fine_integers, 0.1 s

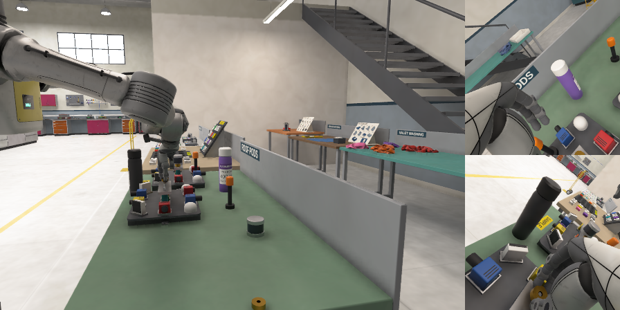R 508 111 101, 0 -1 -100, -7 100 -1, 15, tips 16 35 133, 25 66 135, 6 67 134, -11 45 62. L 586 391 259, 0 0 -100, -94 35 0, 45, tips 14 -20 134, 26 -81 136, 7 -82 136, -11 -43 71. Base. Camera 422 -1015 349, 30 94 -15, 95 -30 -1
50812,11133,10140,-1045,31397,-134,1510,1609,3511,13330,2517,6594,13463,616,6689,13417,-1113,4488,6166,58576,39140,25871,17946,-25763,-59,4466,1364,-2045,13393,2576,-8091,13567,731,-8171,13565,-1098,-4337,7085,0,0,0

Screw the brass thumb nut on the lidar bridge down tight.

50795,11274,10144,5502,30910,32,46,2013,7223,11507,2227,4827,12785,559,5036,12580,-1111,4531,6062,58637,39109,25849,17946,-25764,-73,4467,1304,-1972,13461,2578,-8164,13565,766,-8180,13501,-1102,-4400,7024,14,-11,-6
